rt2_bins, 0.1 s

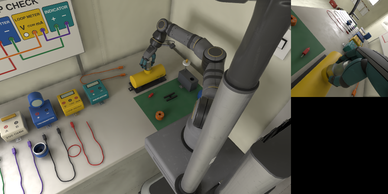R 536 -61 122, 0 0 -100, -9 100 0, 29, tips 13 20 104, 18 62 105, 3 61 105. Base. Camera -177 400 882, 54 -34 -77, -52 -85 0

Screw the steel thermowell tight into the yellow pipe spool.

0 128 128 128 128 128 90 211 128 129 128 128 127 128 128 127 128 128 128 128
